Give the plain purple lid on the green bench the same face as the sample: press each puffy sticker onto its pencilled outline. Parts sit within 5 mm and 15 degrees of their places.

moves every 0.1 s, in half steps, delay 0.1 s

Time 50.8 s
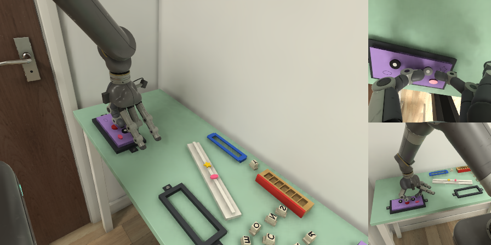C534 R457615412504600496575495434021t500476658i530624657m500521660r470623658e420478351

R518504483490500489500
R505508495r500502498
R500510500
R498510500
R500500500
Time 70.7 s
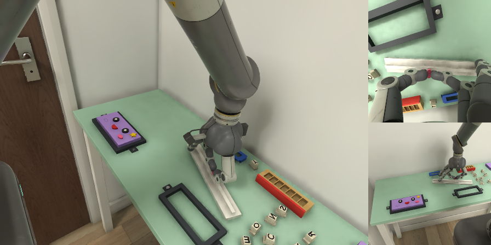C534 R527613366500600500468500595005t500484659i530611667m500513660r470613666e471476320

R446460536500464500500
R424470549498454500500
R408482562498448500500
R400492567500444500500
R400498567500442500500
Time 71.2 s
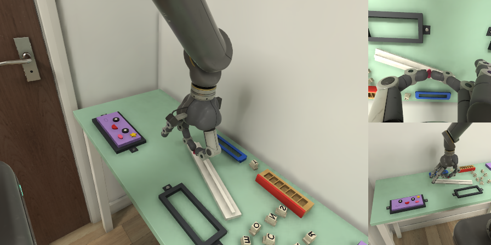C534 R510604377500600500436500577005t500484659i530611667m500513660r470612667e462470319

R400500567500442502500
R401500569500442502500
R400500567500442500500
R398500567500442500500
R398500567502442502500
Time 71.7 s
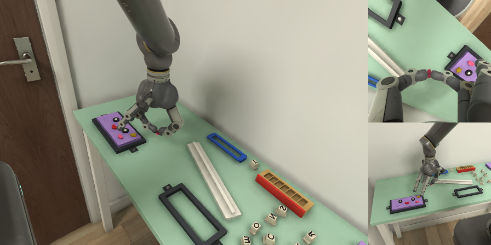C534 R482603396500600499404501530005t500484659i530611667m500513660r470611667e456470325

R400500567502444502500e483512537
R400500567500444502500
R400502567500444502500
R406502564502446500500
R417504556502452500500
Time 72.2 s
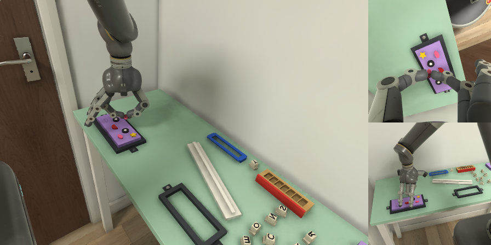C534 R454604415500600500403500474005t500484659i530611667m500513660r470611667e452474336

R431506544500460500500
R450508533500470502500
R465506523502480502500
R476504516502486500500
R485504510500490500500
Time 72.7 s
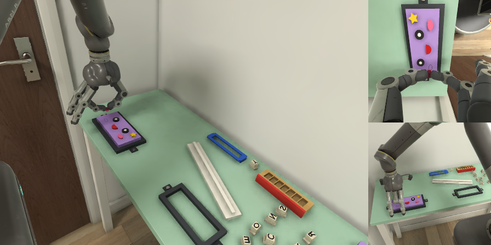C534 R437605426500600500418500443005t500484659i530611667m500513660r470611667e450480346

R493504505
R498502502
hold
hold
hold
R502512498500498500500
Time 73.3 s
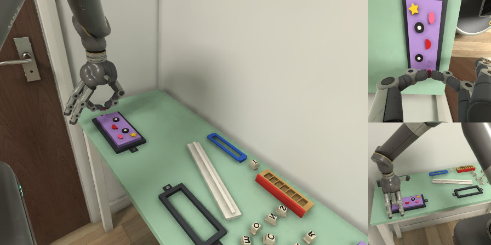C534 R435606428500600500421500439005t500484659i530611667m500513660r470611667e449481348

R502526498
R502536498
R502538498
R502532498
R500524500
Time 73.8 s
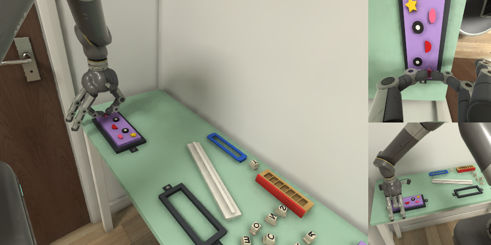C534 R435613427500600500421500438005t500484659i530611667m500513660r470611667e450484350

R500516500
R500510498t500502499m500497499r500499501
Rt500501500m500499500
Rt500499500m500501500r500501500
Rt500498500m500502500r500500499
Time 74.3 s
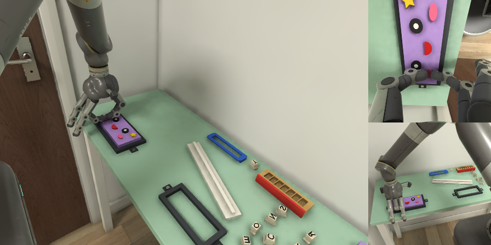C534 R435617427500600500421500438005t500484659i530611667m500513661r470611667e451486352

Rt500496500m500504500
Rt500497500i500504497m500504500r500504497
Ri500509494r500508494
Rt500500499i500511492r500511493
Ri500508493
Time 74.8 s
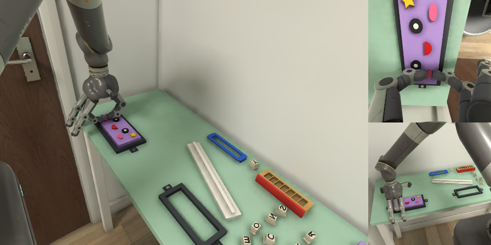C534 R435617427500600500421500438013t500481659i530617663m500517661r470616663e451486352

Ri500505496r500506496
Ri500503497r500502498
Ri500503497
Ri500505496
Rr500501499
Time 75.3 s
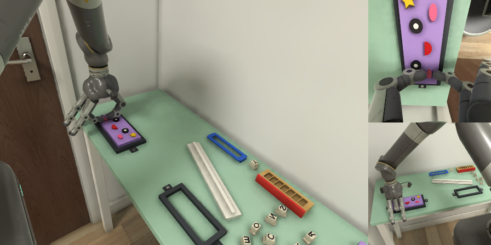C534 R435617427500600500421500438013t500481658i530620661m500517661r470624658e451486352

R500492500498500502500
R498484498493500507500i500503497
R487488494490500514500
R476496489488500518500
R480504491491500511500i500503497
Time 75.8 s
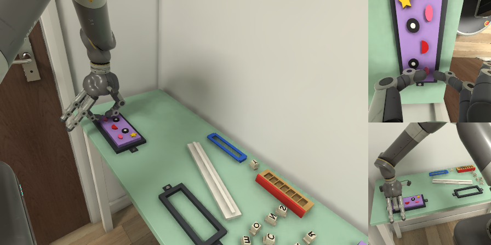C534 R433615426493600494422491439013t500481658i530622659m500517661r470624657e453487352

R493508497497500505500
R500512500
R502512502
R500500500
R498492498t500498502
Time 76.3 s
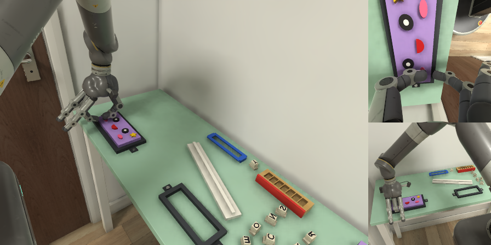C534 R431617425489599492422486439011t500483656i530622659m500517661r470625657e455489354

R500496498
R502504498
R502510500
R500510502
R500512500
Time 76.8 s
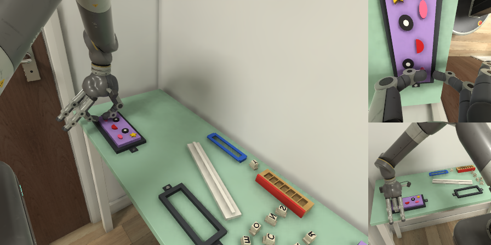C534 R431616425489599492422486439011t500482656i530622659m500517661r470625657e455489353

R500514500
Rt500498503
R500512498t500497504
Rt500496505
Rt500495506
R498510498t500494506
R497504496t500493507
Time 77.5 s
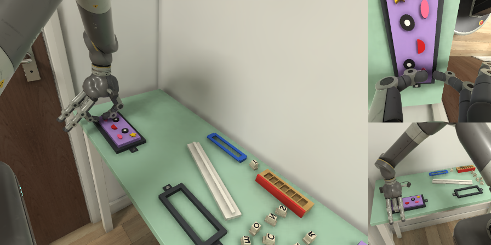C534 R432617426489599492422487439009t500484655i530622659m500517661r470625657e455489354

R497496496
R498492498t500493506
R500490498t500494504
R500488500502500498500
R500486500503500493500t500497499m500503500
